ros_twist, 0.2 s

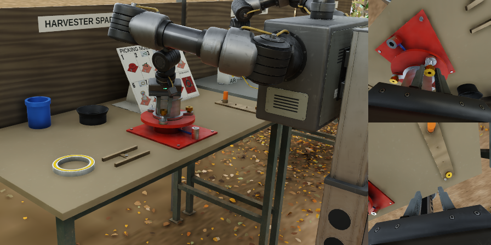R 512 -384 172, -16 4 -99, -27 -96 0, 42. L 547 85 113, 22 -21 -95, 71 70 1, 26. Base. Camera -401 1177 565, 58 -75 -33, -78 -62 3

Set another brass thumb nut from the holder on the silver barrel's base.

right_twist: {linear: {x: 0.000, y: 0.000, z: 0.000}, angular: {x: 0.00, y: 0.00, z: 0.00}}
right_gripper: {position: 0.042}
left_twist: {linear: {x: 0.000, y: -0.001, z: -0.031}, angular: {x: 0.00, y: 0.00, z: 0.00}}
left_gripper: {position: 0.000}
cmd_vel: {linear: {x: 0.000, y: 0.000}, angular: {z: 0.00}}
